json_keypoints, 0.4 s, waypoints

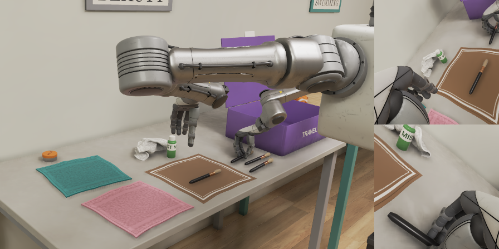R 601 -249 19, 0 0 -100, 99 11 0, 10, tips 17 39 134, 25 65 135, 6 66 136, -12 65 132. L 482 217 232, -5 2 -100, -87 48 5, 104, tips 9 10 133, 25 -112 135, 7 -113 135, -11 -113 131. Base. Camera -357 1099 667, 66 -69 -31, -71 -71 7
{"right": {"points": [600.8, -248.7, 138.8, 586.2, -250.8, 18.7, 616.2, -247.4, 18.8], "thumb": [16.7, 39.0, 133.6], "index": [25.0, 65.0, 135.3], "middle": [6.2, 65.6, 135.6], "ring": [-11.7, 64.6, 131.6]}, "left": {"points": [488.2, 214.7, 352.1, 428.3, 247.1, 235.5, 536.5, 187.6, 229.0], "thumb": [8.8, 9.9, 133.1], "index": [24.9, -112.5, 134.8], "middle": [6.5, -112.5, 135.3], "ring": [-11.4, -113.3, 131.3]}, "base": [0.0, 0.0, 0.000]}

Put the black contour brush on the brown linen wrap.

{"right": {"points": [600.0, -246.4, 154.8, 590.5, -247.8, 34.8, 610.4, -245.6, 34.8], "thumb": [16.7, 45.8, 131.6], "index": [24.1, 61.3, 134.2], "middle": [6.2, 64.8, 134.7], "ring": [-11.7, 63.6, 131.3]}, "left": {"points": [487.4, 214.7, 352.5, 427.5, 247.2, 235.9, 535.7, 187.7, 229.3]}, "base": [0.0, 0.1, 0.000]}
